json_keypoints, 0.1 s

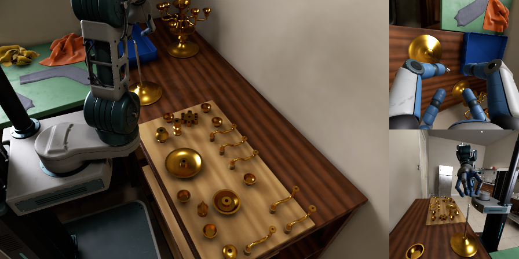R 366 383 321, -8 49 -87, 59 73 36, 54, tips 0 -36 157, 37 0 158, 0 37 158, -38 0 157. Base. Camera 223 -657 853, 24 65 -72, 94 -35 -1
{"arm": {"points": [376.4, 324.0, 424.8, 344.6, 356.0, 307.6, 388.4, 410.1, 334.0], "thumb": [0.0, -36.4, 157.2], "index": [36.9, 0.0, 157.5], "middle": [0.0, 37.0, 157.6], "ring": [-37.6, 0.0, 157.5]}, "base": [0.0, 0.0, 0.000]}

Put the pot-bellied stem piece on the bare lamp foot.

{"arm": {"points": [378.7, 283.5, 399.7, 343.5, 311.3, 280.8, 390.9, 373.2, 310.5], "thumb": [0.0, -41.2, 157.6], "index": [40.9, 0.0, 157.1], "middle": [0.0, 41.3, 157.2], "ring": [-41.9, 0.0, 157.2]}, "base": [0.2, 0.0, -0.001]}
